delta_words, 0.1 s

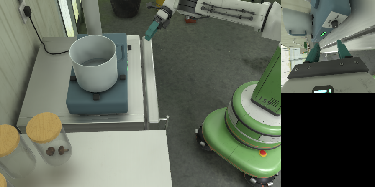R 42 809 994, -58 43 -69, -2 84 54, 57. Camera 1762, 1 78 62, 100 -1 0

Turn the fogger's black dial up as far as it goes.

done
